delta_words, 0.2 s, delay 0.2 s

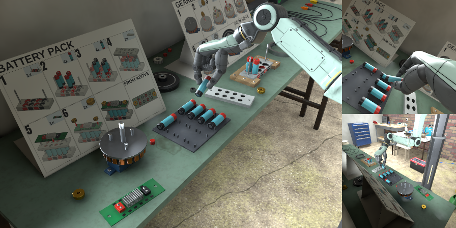R 99 534 880, -18 98 -9, -81 -10 58, 4, tips 19 41 148, 21 74 150, 8 54 76, -14 51 68. Base. Camera 642, -1 60 80, 100 1 0

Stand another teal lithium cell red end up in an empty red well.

R right 55 up 17 away 65 tipaway 14 ccw 2 tipright 10 close 4t502513496i502488496m500499500r500500500 B500500500
